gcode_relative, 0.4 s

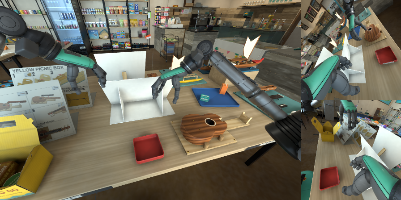R 520 -141 252, -30 18 -94, 51 86 0, 70, tips 15 4 125, 21 89 126, 4 89 126, -12 89 122, -26 87 110. L 531 133 320, 8 4 -100, -50 87 -1, 67, tips 15 -5 124, 21 -87 126, 4 -88 125, -13 -88 122, -27 -90 109. Base. Camera 158 -33 528, 79 -10 -61, -13 -99 0

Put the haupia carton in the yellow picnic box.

T1 G91 G1 X-13.5 Y0.3 Z5.2 A-0.2 B-0.8 C0.0 S69.6
T2 G91 G1 X-13.2 Y1.1 Z4.9 A-0.2 B-0.8 C0.0 S67.4
M100 (base) 45.9 -122.5 -1.3
